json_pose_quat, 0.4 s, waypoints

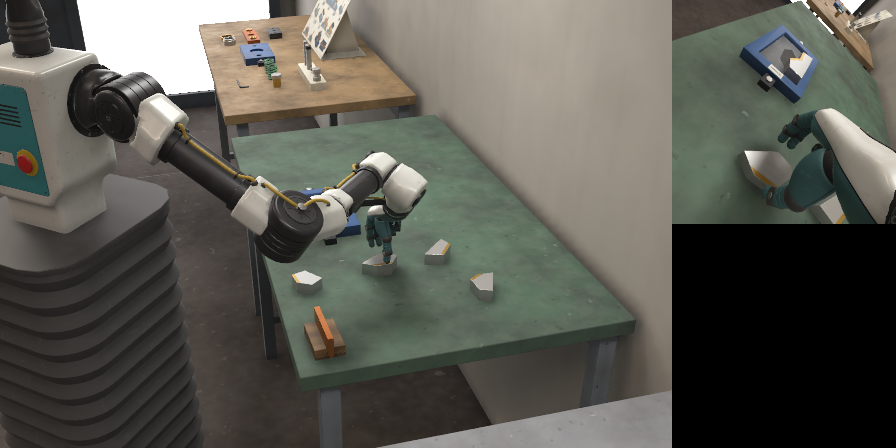R 411 -464 55, 0 0 -100, 72 70 0, 57, tips 15 11 125, 24 83 125, 6 83 126, -10 40 66, -21 39 59. Base. Camera -919 -1071 918, 77 42 -48, 46 -89 -3
{"arm": {"position": [0.411, -0.464, 0.055], "rotation": [0.002, 0.389, 0.921, 0.001], "gripper": 0.057, "thumb": [0.015, 0.011, 0.125], "index": [0.024, 0.083, 0.125], "middle": [0.006, 0.083, 0.126], "ring": [-0.010, 0.040, 0.066], "little": [-0.021, 0.039, 0.059]}, "base": [0.000, 0.000, 0.000]}

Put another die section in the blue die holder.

{"arm": {"position": [0.411, -0.465, 0.028], "rotation": [-0.002, 0.390, 0.921, -0.002], "thumb": [0.015, 0.010, 0.125]}}
